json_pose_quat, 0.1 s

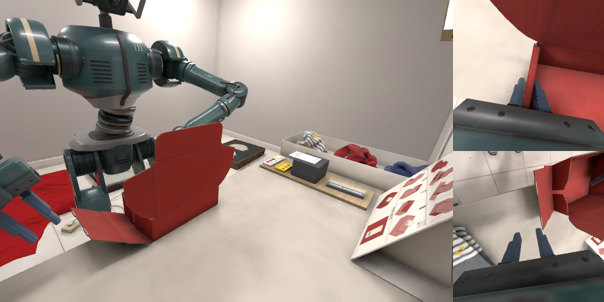R 451 -300 933, 16 44 -89, -4 90 44, 31. L 428 117 823, 53 15 -84, 3 -99 -16, 18. Base. Camera 889 -302 1223, -63 69 -37, 72 69 7
{"right": {"position": [0.451, -0.300, 0.933], "rotation": [0.080, -0.003, 0.971, 0.224], "gripper": 0.031}, "left": {"position": [0.428, 0.117, 0.823], "rotation": [0.081, -0.958, 0.006, -0.274], "gripper": 0.018}, "base": [0.000, 0.000, 0.000]}

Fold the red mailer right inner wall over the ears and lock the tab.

{"right": {"position": [0.452, -0.295, 0.905], "rotation": [0.080, -0.002, 0.971, 0.224]}, "left": {"position": [0.429, 0.117, 0.818], "rotation": [0.093, -0.955, 0.006, -0.280], "gripper": 0.015}}
